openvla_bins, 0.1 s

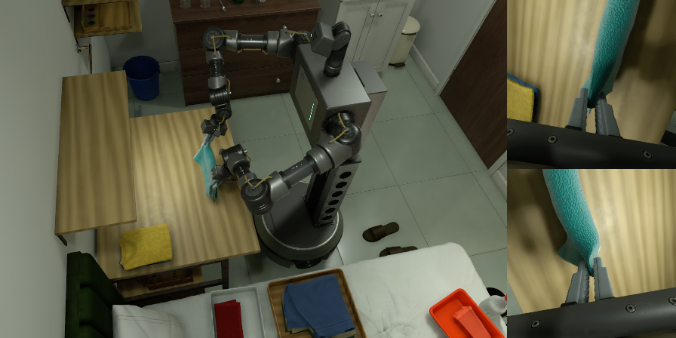R -221 -127 1915, -42 66 62, -86 -7 -50, 9. L -166 60 1790, -49 43 76, 86 8 51, 12. Base. Camera 2429, 5 -56 -82

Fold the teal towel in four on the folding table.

134 129 132 125 120 134 13 134 129 132 126 120 133 17 128 128 128
